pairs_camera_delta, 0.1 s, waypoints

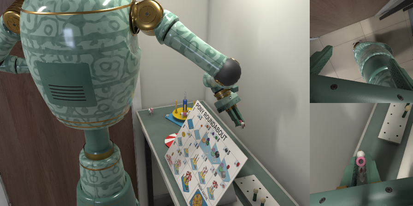R 353 79 1316, 50 86 -7, -69 35 -63, 17. L -387 0 1538, 10 77 62, 95 11 -29, 110. Base. Camera 866, -4 -89 -46

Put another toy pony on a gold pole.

R: position x=-38 y=-69 z=+53 rotation rx=+1.5 ry=-18.2 rz=-5.9 grip=-9 | L: position x=+0 y=+0 z=+1 rotation rx=-0.3 ry=-0.2 rz=+0.3 | base forward=-1 left=+0 turn_left=+0.0
